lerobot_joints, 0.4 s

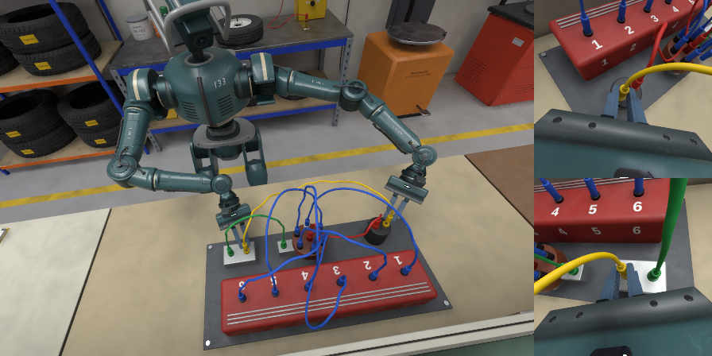R joints 75 10 -98 90 -150 67 80, 543 68 98, 67 19 -71, 28 -96 0, 14. L joints 81 67 -103 41 -29 66 -90, 539 552 132, 50 -50 -71, -71 -70 -1, 14. Torso joints 413. Base. Camera 899 157 832, -65 2 -76, 12 99 -8
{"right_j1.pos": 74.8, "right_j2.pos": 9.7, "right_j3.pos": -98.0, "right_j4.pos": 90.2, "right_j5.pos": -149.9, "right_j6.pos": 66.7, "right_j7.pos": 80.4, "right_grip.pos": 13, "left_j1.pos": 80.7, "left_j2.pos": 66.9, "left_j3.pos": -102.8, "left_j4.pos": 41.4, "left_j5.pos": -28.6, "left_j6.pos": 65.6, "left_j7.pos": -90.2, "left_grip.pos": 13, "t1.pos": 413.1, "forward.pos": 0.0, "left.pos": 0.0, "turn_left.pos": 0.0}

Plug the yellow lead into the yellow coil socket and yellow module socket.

{"right_j1.pos": 72.1, "right_j2.pos": 8.9, "right_j3.pos": -99.0, "right_j4.pos": 87.2, "right_j5.pos": -151.6, "right_j6.pos": 64.2, "right_j7.pos": 80.6, "right_grip.pos": 0, "left_j1.pos": 76.2, "left_j2.pos": 63.7, "left_j3.pos": -101.9, "left_j4.pos": 36.5, "left_j5.pos": -26.4, "left_j6.pos": 65.5, "left_j7.pos": -92.8, "left_grip.pos": 0, "t1.pos": 412.9, "forward.pos": 0.1, "left.pos": 0.2, "turn_left.pos": 0.0}
